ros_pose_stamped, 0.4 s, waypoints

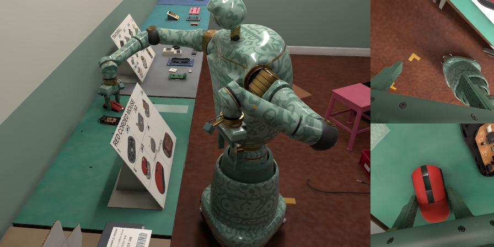R 583 -335 15, -1 0 -100, 77 64 -1, 56. L 339 441 197, 0 0 -100, 0 -100 0, 110. Base. Camera 777 1270 903, -28 -80 -53, -94 34 -1
right_pose: {position: {x: 0.5825, y: -0.3348, z: 0.0149}, orientation: {x: -0.423, y: -0.906, z: 0.002, w: 0.004}}
right_gripper: {position: 0.0558}
left_pose: {position: {x: 0.3390, y: 0.4413, z: 0.1966}, orientation: {x: 1.000, y: 0.000, z: 0.001, w: 0.000}}
left_gripper: {position: 0.1100}
base: {forward: 0.0000, left: 0.0000, turn_left: 0.000}

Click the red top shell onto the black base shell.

right_pose: {position: {x: 0.5828, y: -0.3320, z: 0.0468}, orientation: {x: -0.608, y: -0.794, z: 0.002, w: 0.004}}
right_gripper: {position: 0.0480}
left_pose: {position: {x: 0.3390, y: 0.4415, z: 0.1965}, orientation: {x: 1.000, y: 0.000, z: 0.001, w: 0.000}}
